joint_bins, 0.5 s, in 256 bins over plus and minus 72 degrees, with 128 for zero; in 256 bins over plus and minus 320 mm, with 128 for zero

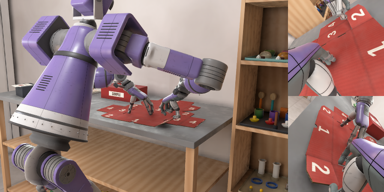R joints 79 65 -75 112 91 -45 -40, 428 -175 36, 6 0 -100, 26 97 2, 31, tips 15 15 108, 16 77 108, 6 44 75, -10 40 66. L joints 68 36 -57 98 69 -58 -26, 485 41 14, 3 -4 -100, -33 94 -4, 96, tips 14 14 122, 21 -106 124, 4 -106 125, -13 -107 122. Torso joints 438. Base. Camera -741 -844 433, 80 56 -21, 58 -82 1

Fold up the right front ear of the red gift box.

134 124 127 134 115 118 144 67 128 128 128 128 128 128 128 128 128 128 128 128 128 128 128 128 128 128 128 238 128 127 128 128 128 128 128 128 128 128 128 128 128 128 128 128
